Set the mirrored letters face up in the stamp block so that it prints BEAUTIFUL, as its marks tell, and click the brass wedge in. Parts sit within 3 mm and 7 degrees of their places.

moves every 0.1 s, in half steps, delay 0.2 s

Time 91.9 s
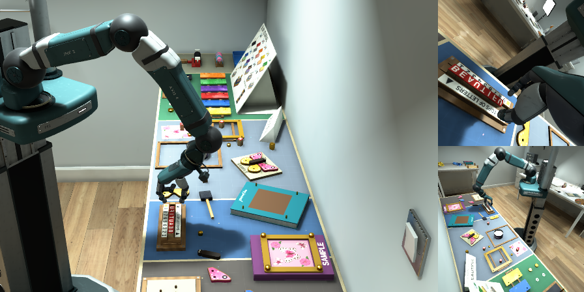C528 R470730601507599515400507499022t515521624i516572626m506544574e441604610

R545496575529420470500
R545502578527418471500
R541502583525416472500
R537500585523414471500
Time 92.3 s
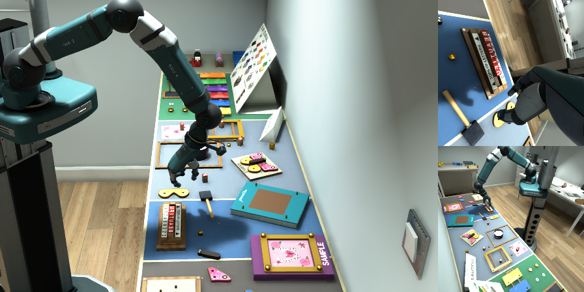C528 R479726618512591540418532452022t515521624i516572626m506544574e439599619

R534500587521414472500
R532502588516414472500
R528502592515414473500
R524500594513412474500
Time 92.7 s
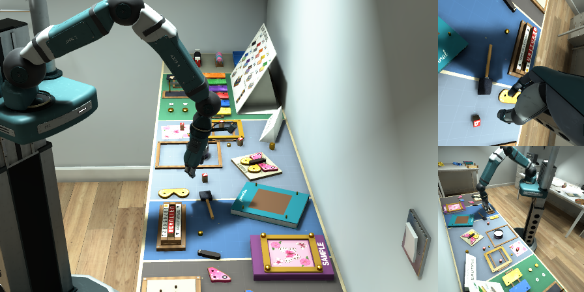C528 R486726637498582557466553423022t515521624i516572626m506544574e438597629

R520500599510412473500
R516500601508412474500
R510500602506412474500
R505498605503412473500
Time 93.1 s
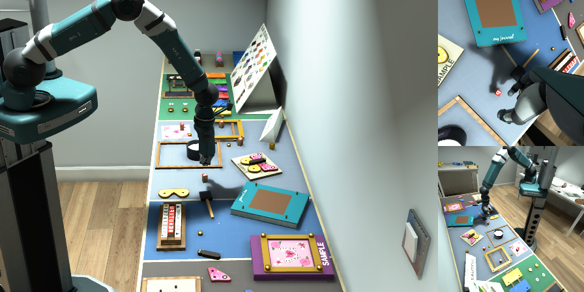C528 R490726657477580556526561425022t515521624i516572626m506544574e437597639

R500498608501414474500
R495498611500414472500
R488500613497412471500
R482498614496412470500
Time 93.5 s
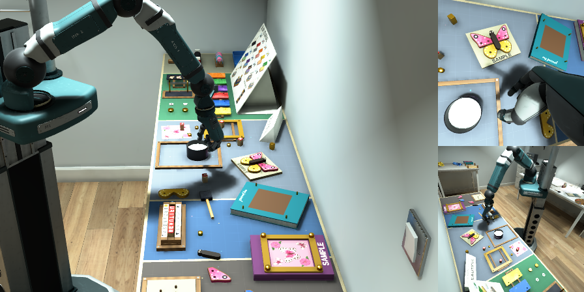C528 R491726677462584538574552458022t515521624i516572626m506544574e434598650

R478498614495414468500
R471498614495416468500
R463500613493416467500
R459498613492416466500
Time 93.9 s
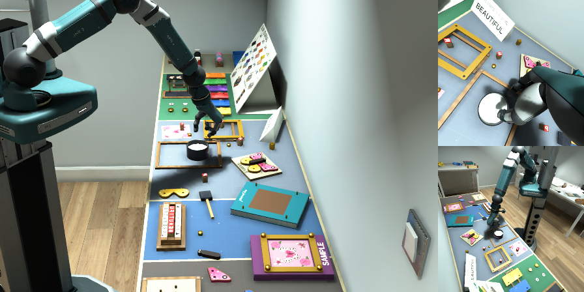C528 R487726699466593511594533511022t515521624i516572626m506544574e430599661

R452498613493416463500
R446500611492418461500
R441504610492418458500
R436512606491420457500
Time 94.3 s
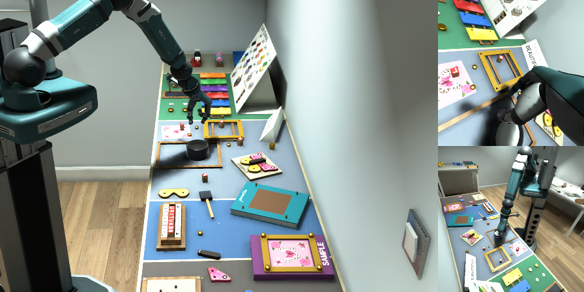C528 R480726721490599491577513562022t515521624i516572626m506544574e423600672

R434532598491426457500
R439550586493436460500
R457560557497460474500
R476556527498482489500
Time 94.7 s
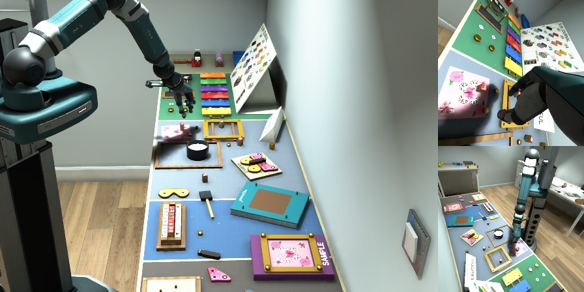C528 R471728739522597488541502591022t515521624i516572626m506544574e417603681

R493536508501494497500
hold
hold
hold
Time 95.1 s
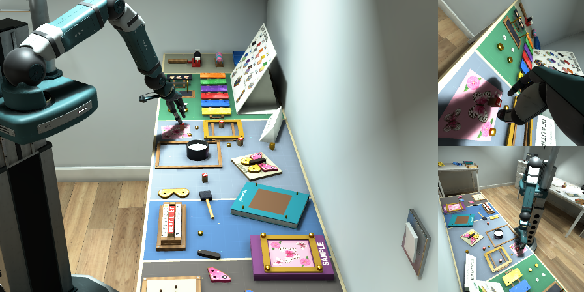C528 R466739747536593492522500597022t515521624i516572626m506544574e416613687

R499512498t500506500i499495500
R500524500
R500528500500500500500i500494500
R500522500t500505500i500494500
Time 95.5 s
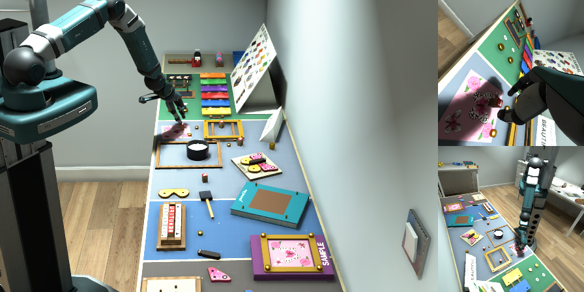C528 R466740747536593492522500597020t515522624i515571626m506544574e416613687

Rt500504500i500494500
Rt500504500i500494500
R499500498t500504500i501494500
R499500498501502502500t500504500i501494500
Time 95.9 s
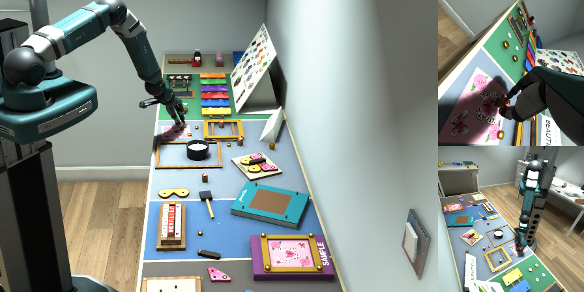C528 R466744747536593492522500597010t515529624i515564626m506544574e417617688

R502502499503512510500t500501500i500497500
R504502500506522519500t500502499i500497499m500500499
R506502499510536529500m500500498
R506502499513544531500t501502499
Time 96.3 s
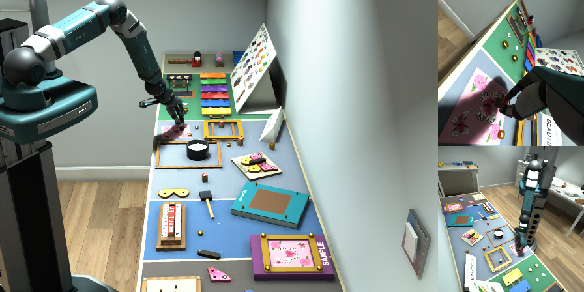C528 R466744747531595491528500596006t515531625i515560626m506544574e417617688

R506500499514542529500
R505500497512534521500
R503500498507520512500
hold
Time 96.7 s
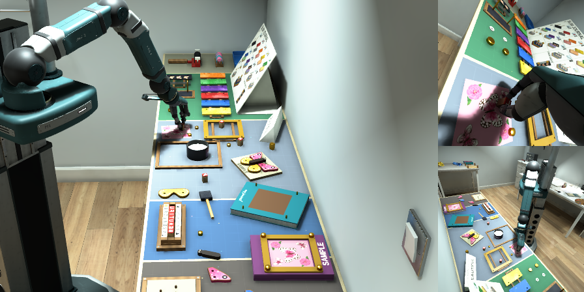C528 R466745747509599494553500585006t515531624i516559626m506544572e419618687

hold
R499478498
R501450497
R510418485500502500500
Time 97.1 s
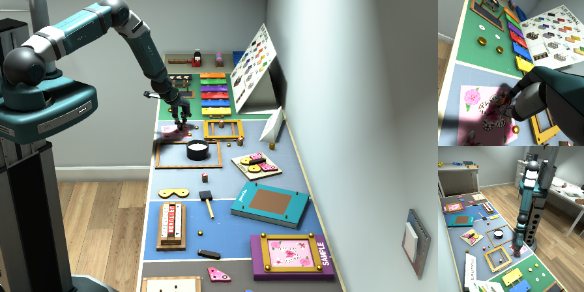C528 R466745746505600496558500581006t515531624i516559626m506544572e418617687

R521404467500506500500
R537414435500512500500
R550440407500518500500
R556470385500520500500
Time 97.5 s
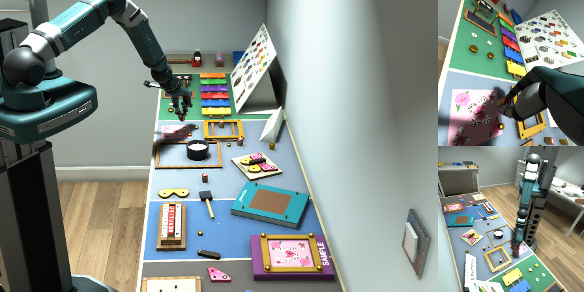C528 R469728742506600496560500580006t515531624i516559626m506544572e417602680

R557488378497522499500
R553498371497522499500
R547500369497524499500
R540502364498524501500
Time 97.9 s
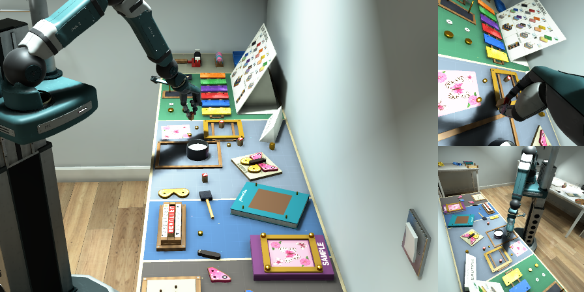C528 R480722720506600495571500570006t515531624i516559626m506544572e422595668

R534500363499526498500
R526500361499526498500
R519500360497526499500
R512500360498526501500
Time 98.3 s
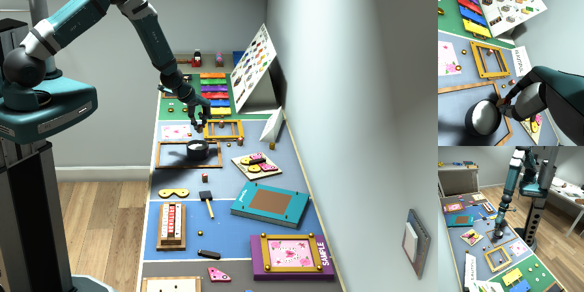C528 R487723693505600493583500556006t515531624i516559626m506544572e427591656

R505500359497526499500
R496500360497526499500
R488500359497526499500
R480500361497528499500
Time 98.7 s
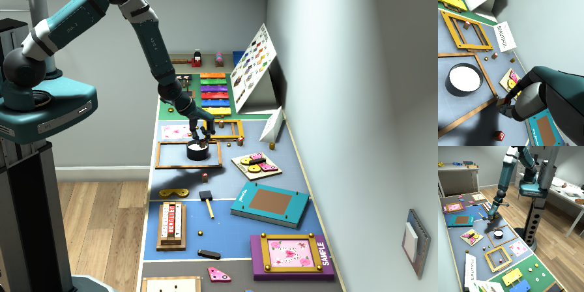C528 R488722665504600492591500540006t515531624i516559626m506544572e430588643

R473500361498528501500
R464500364498528501500
R457500365497528499500
R448502369497530499500
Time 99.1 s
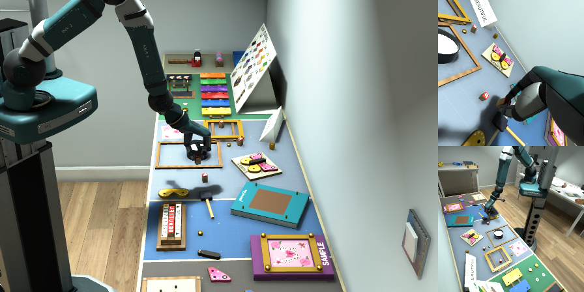C528 R484723638502600491598500522006t515531624i516559626m506544572e430585629

R442508374498530501500
R442528390498528501500
R448550410498522501500
R465562444498514501500
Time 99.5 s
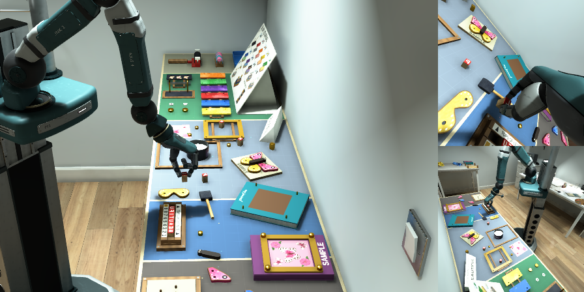C528 R473723613500599490600500501006t515531624i516559626m506544572e429585615

R485558474
R496536493
hold
hold
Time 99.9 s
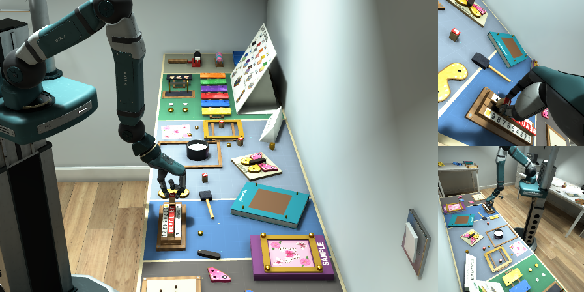C528 R467735604499599489600500493006t515531624i516559626m506544572e435594609

hold
hold
R501504497496496498500
R501508497494492497500
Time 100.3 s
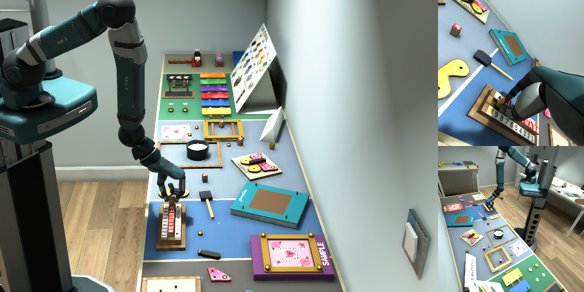C528 R467735604499599489600500493006t515531624i516559626m506544572e435594609

R501512497
R499514498497498499500
R501512497
R500510496
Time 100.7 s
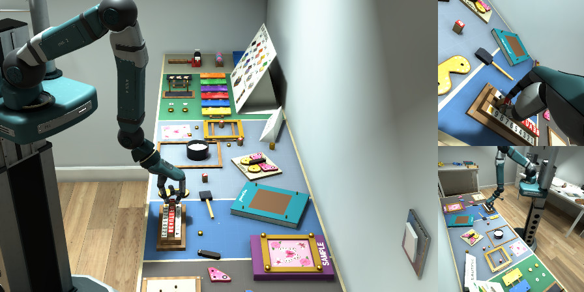C528 R467738603501599486600499496006t515531624i516559626m506544572e437597608

R500508496
R500508496
hold
hold
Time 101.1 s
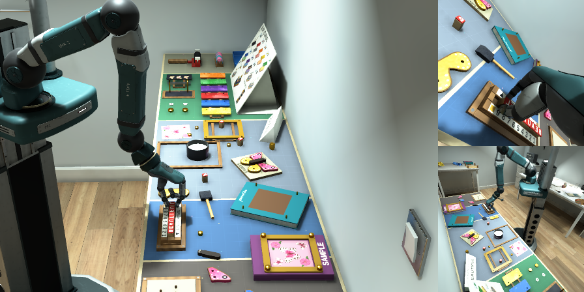C528 R467739603501599485600499496006t515531624i516559626m506544572e437599608

hold
R500500500t499501500i500499500
R500502500t500499500i500499500
Rt500498500i500502500
R500502500t500496500i499504500
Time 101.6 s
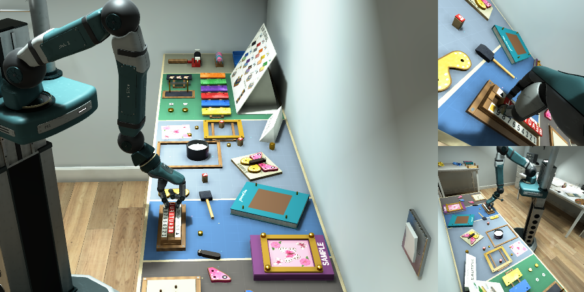C528 R467740603501599485600499496006t515530624i516559626m506544572e438599608

R500498500t500490500i499513499m500500501
R500492500t500493500i500511500
R500472500t500497500i500507500m500500501
R499450498i500502500m500500501
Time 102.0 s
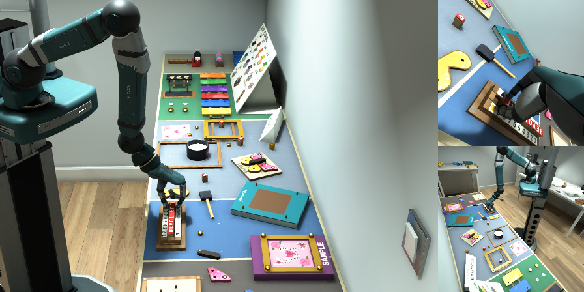C528 R467740603501599485600499496016t515524624i515566626m507544573e438599608

R499426498507510500500
R499418498515522498500
R498442497522530499500
R498478497521530500500
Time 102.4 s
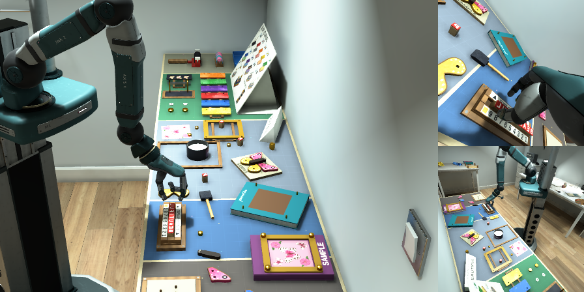C528 R467728602500599488600499492019t515523624i515571626m507544574e429586609

R501498497513518499500
hold
hold
R499500498500500500500
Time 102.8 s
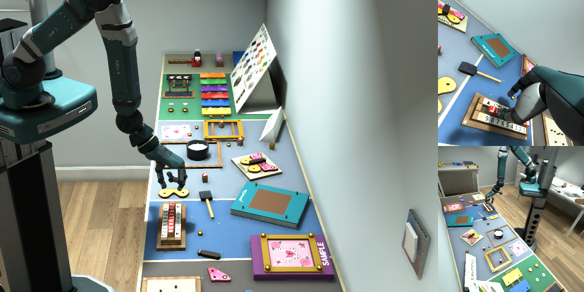C528 R467723602500600500597500476019t515523624i515571626m507544574e426584609

B501500505
B502500515
B503500528
R501500502 B504500539
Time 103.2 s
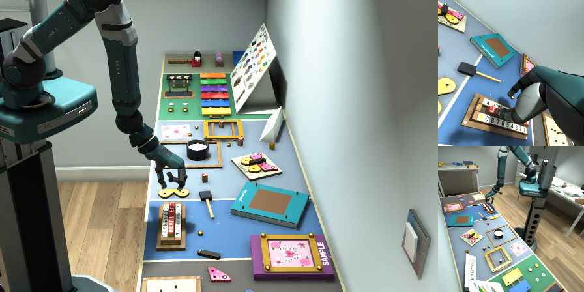C528 R468723603500600500597500476019t515523624i515571626m507544574e427584610

B506500548
R501500502 B507500557
B508500566
B509501573
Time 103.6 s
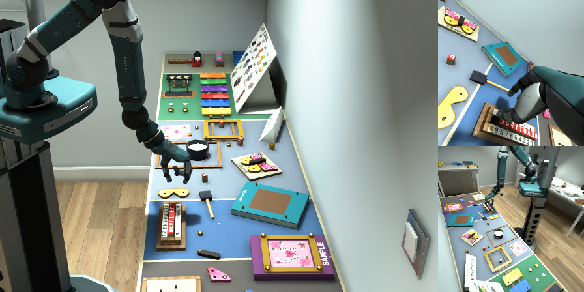C528 R472723616500600500599500487019t515523624i515571626m507544574e431584619

B509501578
B510501581
R500500502 B510501583
B510501585
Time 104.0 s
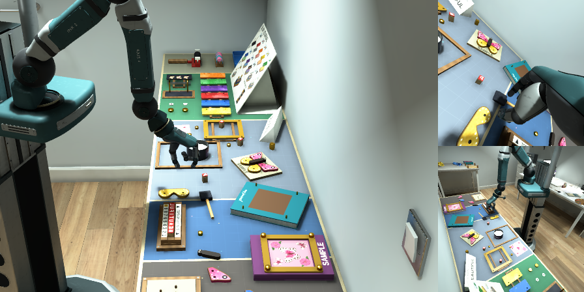C528 R476724639500600500600500508019t515523624i515571626m507544574e436584634

B510501584
B510501581
B509501577
B508501572
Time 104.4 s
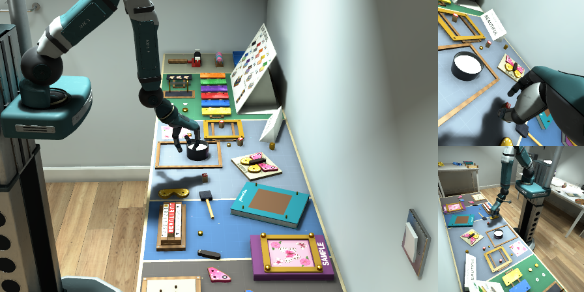C528 R475724664500600500596500529019t515523624i515571626m507544574e437584648

B508501565
B507501557
R500500498 B506500547
B504500537
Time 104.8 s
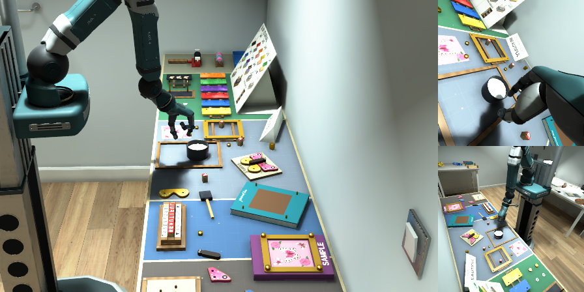C528 R469724689500600500587500550019t515523624i515571626m507544574e435584666

B503500526
R501500498 B502500515
hold
hold
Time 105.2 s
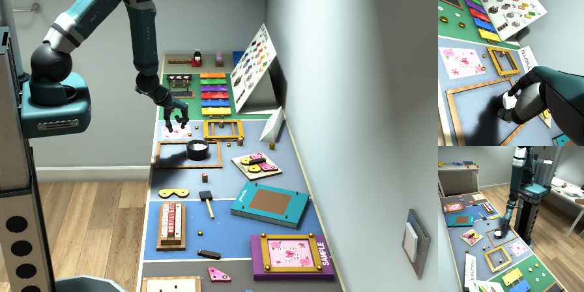C528 R464724699500600500581500558019t515523624i515571626m507544574e433584672

hold
hold
hold
R515494506498498499500
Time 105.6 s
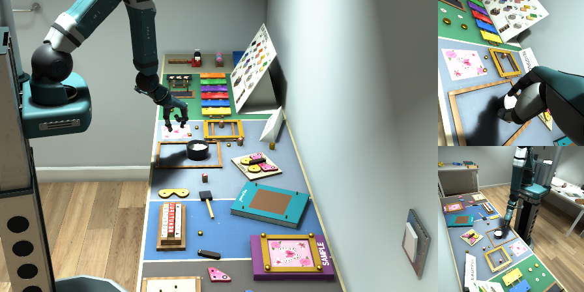C528 R464724699500600500581500558019t515523624i515571626m507544574e433584672

R532488512497498497500
R565490522496496494500
R592496528494494493500
R616500532490492492500
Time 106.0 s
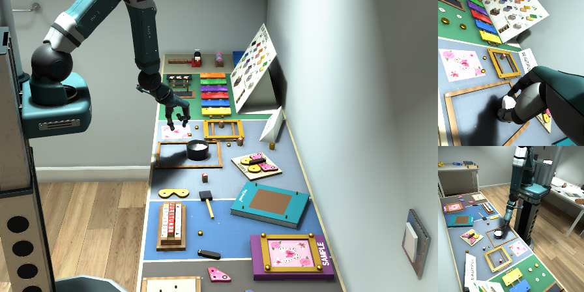C528 R467722700501600499581499559019t515523624i515571626m507544574e433583671

R623500530491492490500
R627500525491492490500
R628500522491492490500
R630500518491492490500
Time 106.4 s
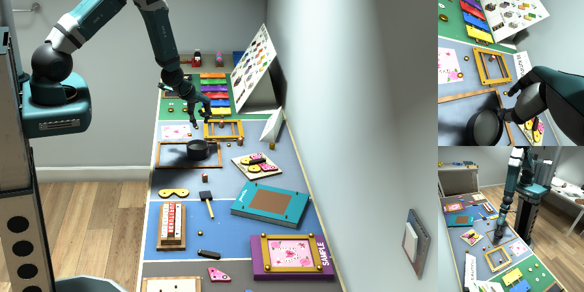C528 R492722707507599493577499564019t515523624i515571626m507544574e440590671

R629500513491492490500
R629500507491492490500
R629500503491494490500
R629510498491494490500
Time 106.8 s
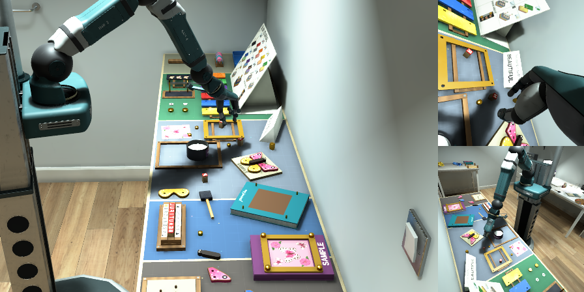C528 R518722710514598486573499568019t515523624i515571626m507544574e448600670

R625522497491494490500
R603552493492494493500
R573574493494496493500
R540578496
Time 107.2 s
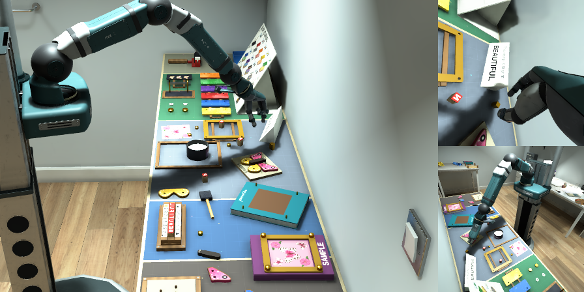C528 R544725710520596480570500571019t515523624i515571626m507544574e457619669

R516560497
R503534499
R500514500
hold
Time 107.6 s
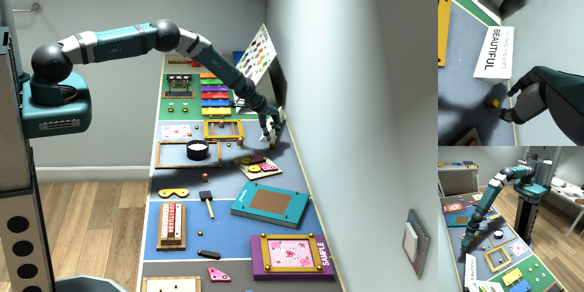C528 R552738709522595478570501572019t515523624i515571626m507544574e459632669

hold
R497512501t500505500i500495500
R497522501500498500500
R497526501t500505500i500494500
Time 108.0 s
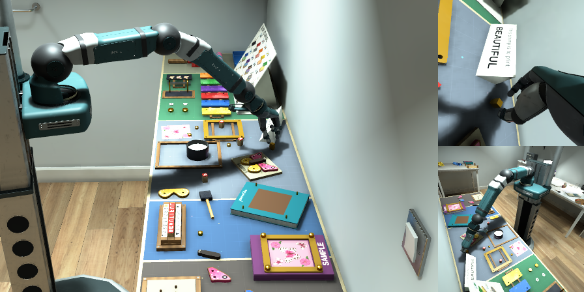C528 R552740709522595479570500572019t515523624i515571626m507544574e459634669

R500520500t500505500i500494500
R498512499500500500500t500504500i500494500
Rt500504500i501494500
Rt500504500i501494500
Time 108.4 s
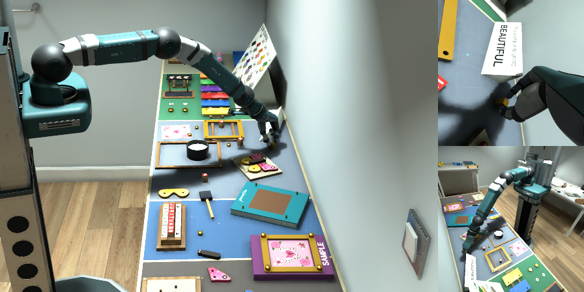C528 R551744709522595478569500572009t515529624i515563626m507544574e460638669

R500500500t500504500i501494500
Rt500501500i500498500
Rt500503499i500496498m500500499
Rm500500497
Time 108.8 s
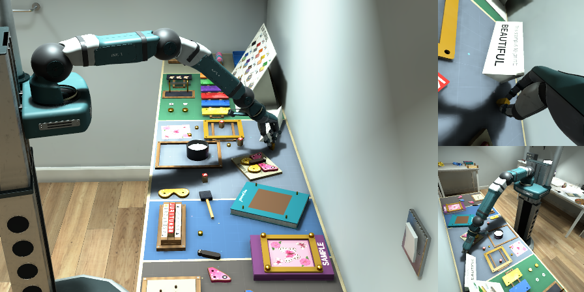C528 R551745709522595478569500572004t515532625i516559626m507544574e460638669

Rt500506499i501494499
Rm500500497
hold
R500498500
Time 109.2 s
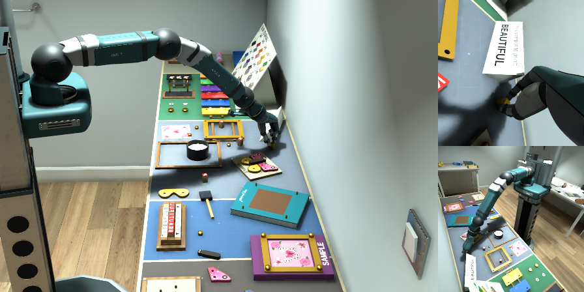C528 R551745709522595478569500572004t515532625i516558626m507544572e460638669

R501480498
R500454500
R494418500
R482400504500498500500
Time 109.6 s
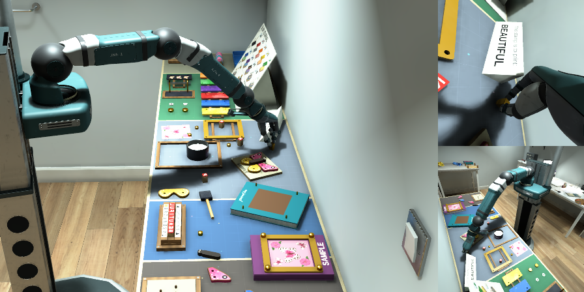C528 R551742709522595478569500572003t515533625i516558627m507544570e459634669

R452424510500496500500
R426474515500492500500
R434540512
R460584509499496502500
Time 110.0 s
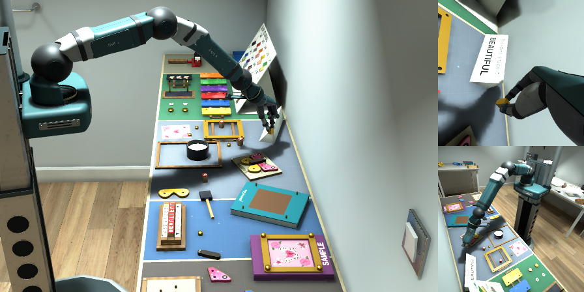C528 R545727711523595479568500574003t515533625i516558627m507544570e455616670

R484592503
R496568500
R498538499
R497518501499498497500
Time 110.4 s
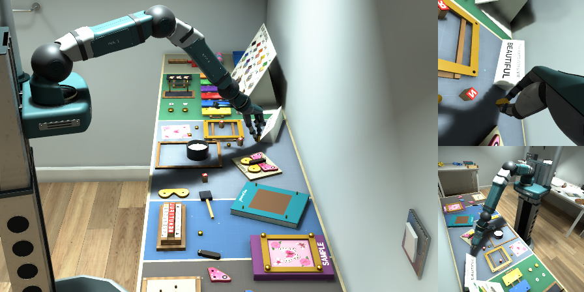C528 R538741712523595479566500575003t515533625i516558627m507544570e457625672

R499508502493488491500
R495508502487476483500
R493510502485472477500
R493510502485472477500
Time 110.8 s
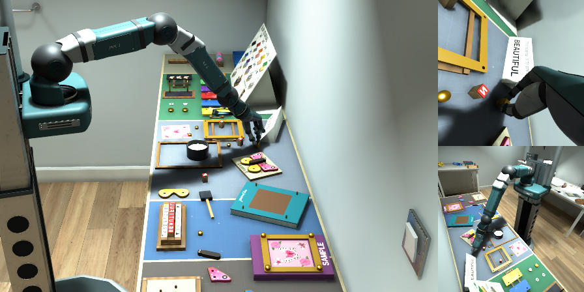C528 R537745712528593478561500579003t515533625i516558626m507544570e457627673

R496508500488482485500
hold
hold
R500504500500500500500t501504499i500496499m500500499
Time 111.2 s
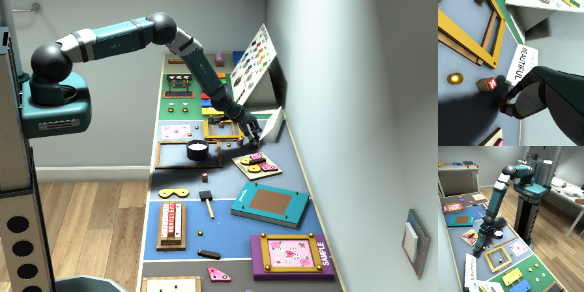C528 R537745712543587476549500587003t515533625i516558626m507544570e456627674

R500506500t500501500i500499500m500500499
Rt500499500i500501500m500500501
Rt500497500i500503500m500500501
Rt500495500i500505500
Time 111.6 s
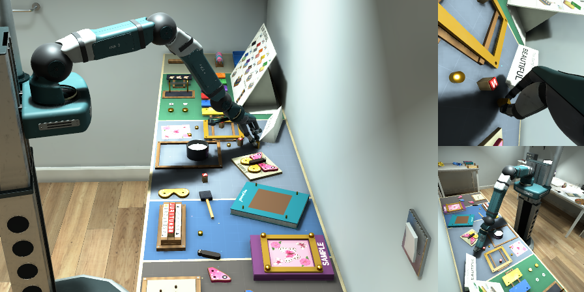C528 R537746712544587476548500588004t514532625i516559627m507544569e456627674

R500494500t501485499i500517498m500500502
R500478500504504501500t501489499i500513499
R501466498509512503500t500494499i499509499m500500502
R502468494526528512500m500500502
